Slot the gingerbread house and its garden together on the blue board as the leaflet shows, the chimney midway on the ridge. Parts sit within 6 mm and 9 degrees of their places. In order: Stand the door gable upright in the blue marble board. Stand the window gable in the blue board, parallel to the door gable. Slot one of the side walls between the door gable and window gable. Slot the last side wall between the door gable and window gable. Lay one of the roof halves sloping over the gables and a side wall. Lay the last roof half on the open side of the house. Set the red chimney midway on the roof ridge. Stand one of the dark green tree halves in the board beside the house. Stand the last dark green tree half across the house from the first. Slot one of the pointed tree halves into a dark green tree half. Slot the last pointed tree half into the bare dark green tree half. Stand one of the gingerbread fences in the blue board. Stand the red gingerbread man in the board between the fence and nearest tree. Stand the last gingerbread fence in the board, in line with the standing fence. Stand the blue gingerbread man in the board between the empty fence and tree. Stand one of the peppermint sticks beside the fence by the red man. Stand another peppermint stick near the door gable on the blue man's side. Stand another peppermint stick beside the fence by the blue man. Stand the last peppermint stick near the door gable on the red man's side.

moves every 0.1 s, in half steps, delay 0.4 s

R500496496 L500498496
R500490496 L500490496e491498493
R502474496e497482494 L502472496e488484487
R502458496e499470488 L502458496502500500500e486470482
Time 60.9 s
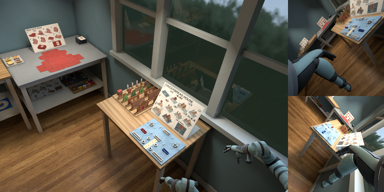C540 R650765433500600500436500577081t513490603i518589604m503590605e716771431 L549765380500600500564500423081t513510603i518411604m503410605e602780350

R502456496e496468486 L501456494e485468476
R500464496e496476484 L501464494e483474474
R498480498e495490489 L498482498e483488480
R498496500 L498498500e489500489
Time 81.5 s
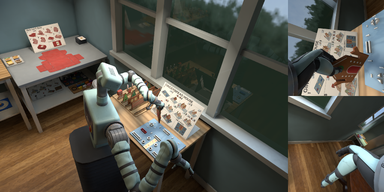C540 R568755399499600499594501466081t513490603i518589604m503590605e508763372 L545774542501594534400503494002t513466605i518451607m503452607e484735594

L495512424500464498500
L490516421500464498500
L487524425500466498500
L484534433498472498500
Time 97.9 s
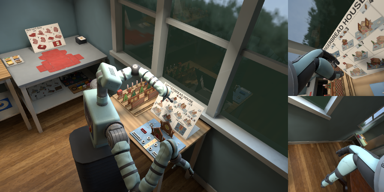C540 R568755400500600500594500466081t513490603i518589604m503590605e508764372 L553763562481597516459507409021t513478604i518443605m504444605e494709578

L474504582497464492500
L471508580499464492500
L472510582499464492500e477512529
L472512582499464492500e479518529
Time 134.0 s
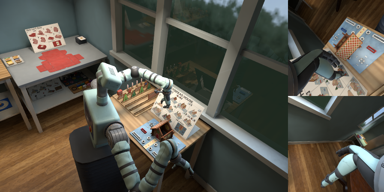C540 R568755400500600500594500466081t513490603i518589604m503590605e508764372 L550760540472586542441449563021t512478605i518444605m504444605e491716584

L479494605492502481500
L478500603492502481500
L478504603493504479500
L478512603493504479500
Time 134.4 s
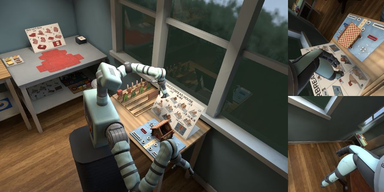C540 R568755400500600500594500466081t513490603i518589604m503590605e508764372 L547755562486592537436463567021t512478605i518444605m504444605e476720601

L478520601494502481500
L480528599494502483500
L482536597494504483500
L483548591496504484500
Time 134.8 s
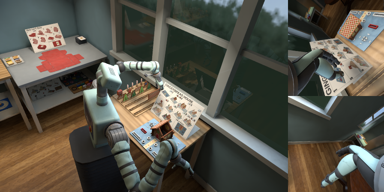C540 R568755400500600500594500466081t513490603i518589604m503590605e508764372 L543755588503595531433479572021t512478605i518444605m504444605e460726611

L482558583496502486500
L484570570497500490500
L489580558499500494500
L493584539
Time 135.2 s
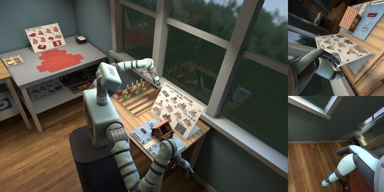C540 R567755400500600500594500466081t513490603i518589604m503590605e508764372 L539762610518595525433493574021t512478605i518444605m504444605e447734615

L495580523
L497566512
L501550506
L500526500
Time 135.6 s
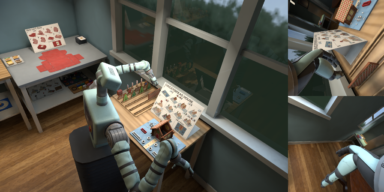C540 R567755400500600500594500466081t513490603i518589604m503590605e508764372 L537777626525594522434500575021t512478605i518444605m504444605e443743615

hold
hold
hold
hold
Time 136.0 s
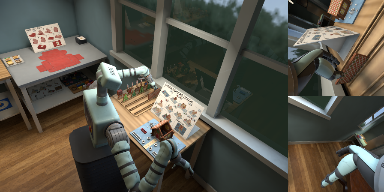C540 R568755400500600500594500466081t513490603i518589604m503590605e508764372 L537793630525594522434500575021t512478605i518444605m504444605e445751613

hold
hold
L500496498
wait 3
L502518504
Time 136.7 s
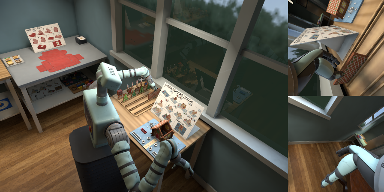C540 R568755400500600500594500466081t513490603i518589604m503590605e508764372 L537794629525594522434500575021t512478605i518444605m504444605e445751613

L509536509
L511540511500500498500
L509534509
L502520504
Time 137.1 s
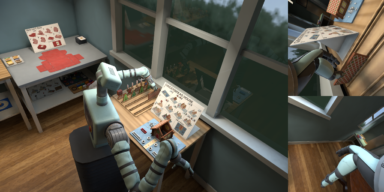C540 R568755400500600500594500466081t513490603i518589604m503590605e508764372 L537794629525594522434500575021t512478605i518444605m504444605e445751613

L498504500502500500500
hold
hold
Lt501493500i500503500m500504501
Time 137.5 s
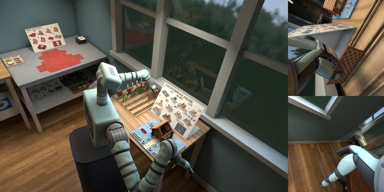C540 R568755400500600500594500466081t513490603i518589604m503590605e508764372 L540803631526594522434501575021t512478605i518444605m504444605e449756610

Lt501494500
Lt501494500i500504500
Lt501493499i500503500m500504500
Lt501493499i500503500m500504500
